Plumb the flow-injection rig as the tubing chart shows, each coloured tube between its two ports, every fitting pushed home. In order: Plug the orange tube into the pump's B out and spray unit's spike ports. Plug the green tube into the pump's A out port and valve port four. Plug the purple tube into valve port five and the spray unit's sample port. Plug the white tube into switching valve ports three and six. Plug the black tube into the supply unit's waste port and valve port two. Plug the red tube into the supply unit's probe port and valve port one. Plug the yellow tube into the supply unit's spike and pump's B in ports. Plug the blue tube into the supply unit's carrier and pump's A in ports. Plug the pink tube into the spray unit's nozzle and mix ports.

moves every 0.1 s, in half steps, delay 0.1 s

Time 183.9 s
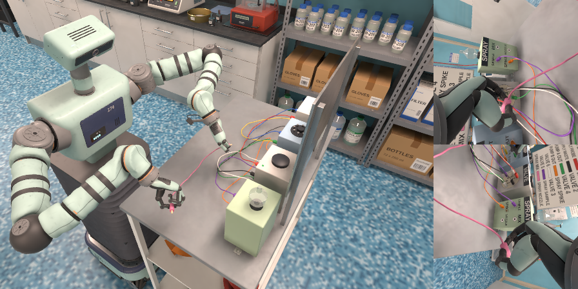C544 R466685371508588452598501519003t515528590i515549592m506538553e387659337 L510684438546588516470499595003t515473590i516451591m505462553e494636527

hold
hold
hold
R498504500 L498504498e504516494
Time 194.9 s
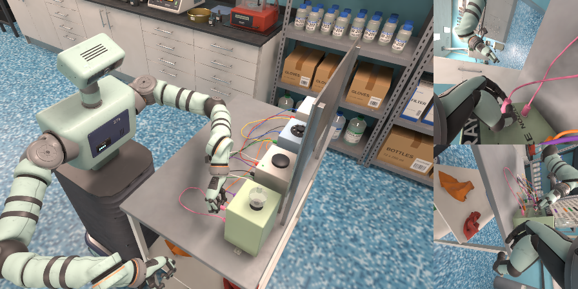C544 R466705326542586472554500584012t515522590i514557591m506536562e367677331 L503694377539589475554500584003t516473590i515452591m505462553e498667478

L500498502500504502500
L502496500502506506500
L506496500506508508500
L508496498506510508500
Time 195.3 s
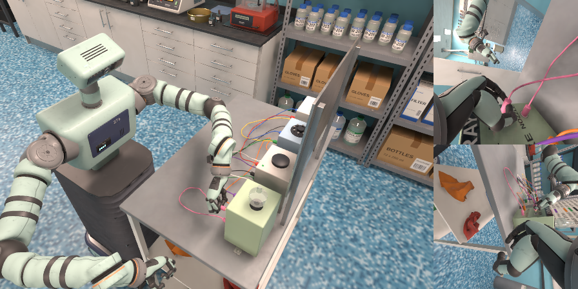C544 R466705326542586472554500584012t515522590i514557591m506536562e367677331 L504694376535590475557500582003t516473590i515452591m505462553e497667477

L504496498504508508500t499494498
L502496500504506506500t500493497i502507496
L502496500t500495498i501505497
L504496500
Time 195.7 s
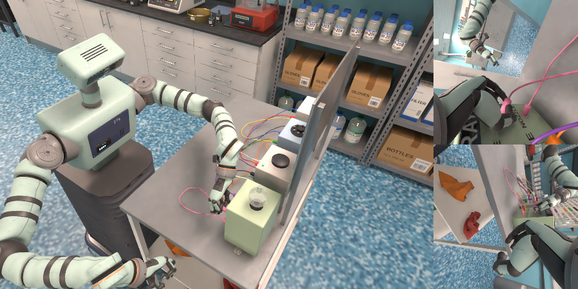C544 R466705326542586472554500584012t515522590i514557591m506536562e367677331 L505694375529593477562500579003t515473590i516452591m505462553e496666473

L506496500
L506496500
L504498500
hold
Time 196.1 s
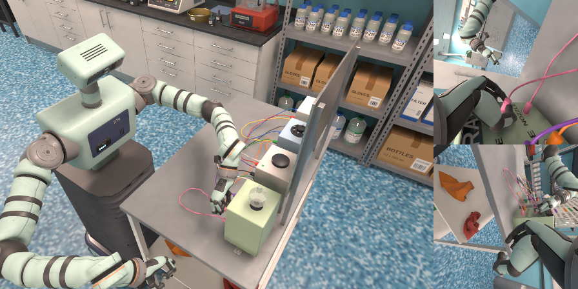C544 R466705326542586472555500584012t515522590i514557591m506536562e367677331 L506694375529593477562500579003t515473590i515452591m505462553e495666472

L502498502t500493497i502507496
Lt500492497
L500498502500502500500t500489495i502510494
L500498502500508500500t501483491i502515490m500500501
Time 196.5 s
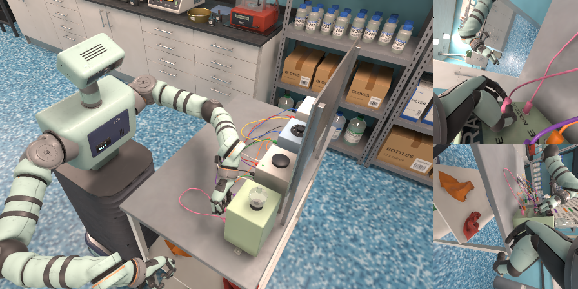C544 R466705326542586472554500584012t515522590i514557591m506536562e367677331 L506694375529593477562500579003t516473590i517452591m505462553e495666472

L500498502500516500500t502479487i503519486
L502500502500522500500i502518486
L508500500498522500500t502479488i503519486
L510498498500518500500m500500499
